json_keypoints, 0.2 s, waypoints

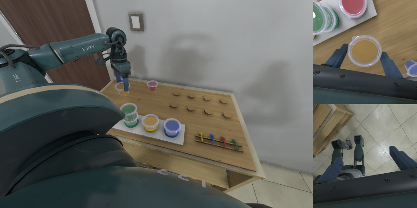R 281 -265 337, 0 0 -100, 0 -100 0, 110. L 303 517 154, -9 2 -100, 13 99 1, 77. Base. Head 45 43. Camera 88 59 466, 52 52 -68, 71 -71 0
{"right": {"points": [281.4, -265.2, 457.2, 281.4, -200.3, 337.1, 281.4, -330.3, 337.2]}, "left": {"points": [314.4, 514.1, 273.7, 309.5, 565.1, 154.8, 297.3, 468.8, 153.6]}, "base": [0.0, 0.0, 0.000], "head": [0.786, 0.752]}

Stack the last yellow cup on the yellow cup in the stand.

{"right": {"points": [281.4, -265.1, 457.1, 281.5, -200.1, 337.1, 281.5, -330.1, 337.1]}, "left": {"points": [313.2, 453.9, 290.6, 307.8, 502.4, 171.3, 296.0, 408.9, 171.0]}, "base": [-0.1, 0.1, 0.000]}
